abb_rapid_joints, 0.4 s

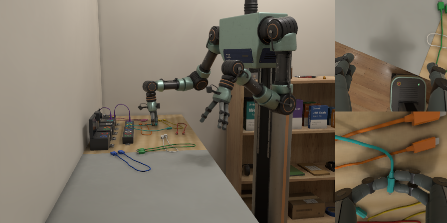R joints -1 36 91 38 -95 118, 395 -429 805, -8 5 -100, -45 -89 0, 8, tips 0 -13 129, 12 13 130, -12 11 130. L joints -9 -1 136 -1 -102 89, 416 235 950, 41 0 -91, 0 -100 0, 126, tips 0 75 145, 12 -74 147, -12 -74 147. Torso joints 772. Base. Camera 1133 1369 1228, -41 -90 -17, -91 42 -1
T_ROB_R: MoveAbsJ [-0.7,35.8,91.4,38.4,-95.1,117.7], vmax, fine, tool0;
T_ROB_R: g_MoveTo 8.1;
T_ROB_R: Set_thumb [0.0,-13.2,128.6];
T_ROB_R: Set_index [11.5,12.5,129.5];
T_ROB_R: Set_middle [-11.5,11.4,130.2];
T_ROB_L: MoveAbsJ [-9.3,-1.3,136.0,-1.2,-102.5,89.0], vmax, fine, tool0;
T_ROB_L: g_MoveTo 126.1;
T_ROB_L: Set_thumb [0.0,75.1,145.4];
T_ROB_L: Set_index [11.5,-74.1,146.5];
T_ROB_L: Set_middle [-11.5,-74.1,146.5];
Set_torso [771.5];
Set_base [0.0,0.0,0.0];

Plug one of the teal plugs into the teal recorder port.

T_ROB_R: MoveAbsJ [-0.8,36.6,92.6,39.4,-95.9,118.5], vmax, fine, tool0;
T_ROB_R: g_MoveTo 0.0;
T_ROB_R: Set_thumb [0.0,-11.0,127.1];
T_ROB_R: Set_index [11.5,11.4,129.4];
T_ROB_R: Set_middle [-11.5,9.2,128.8];
T_ROB_L: MoveAbsJ [-9.4,-1.4,136.0,-1.3,-102.4,88.9], vmax, fine, tool0;
Set_base [0.0,0.1,0.0];
